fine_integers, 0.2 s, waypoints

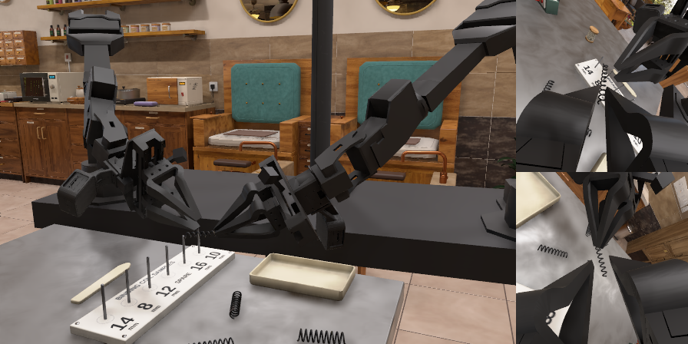R 473 -42 140, 24 81 -54, 49 37 79, 20. L 464 4 127, 31 -81 -49, -80 -50 33, 7. Camera 993 227 333, -93 -31 -22, -31 95 -1
47338,-4164,14017,-8906,-25682,-14948,2028,46396,413,12661,20386,-8851,9125,719

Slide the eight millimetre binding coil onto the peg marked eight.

47872,-3108,13387,-8334,-25838,-14775,2028,46397,410,12660,20390,-8831,9133,229
